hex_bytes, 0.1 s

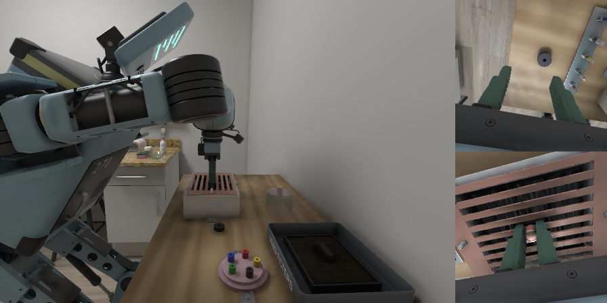R -45 209 675, 0 100 0, 6 0 -100, 15. L -63 190 967, 1 100 0, 5 0 -100, 52. Base. Camera 1093, 0 18 98, 100 -2 0

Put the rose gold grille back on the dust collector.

7FF7FF804800800800A3980080080080080080086E800800800
